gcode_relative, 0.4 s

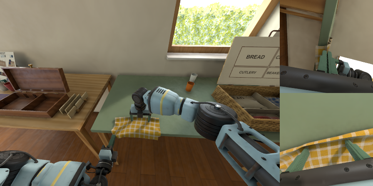R 562 20 14, -1 0 -100, 0 -100 0, 100. L 436 167 8, 99 -1 -12, 12 -1 99, 2. Base. Head 3 39. Camera 192 4 540, 78 4 -63, 5 -100 0

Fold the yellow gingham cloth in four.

T2 G91 G1 X-0.1 Y0.6 Z0.0 A0.3 B0.0 C0.0 S0.0
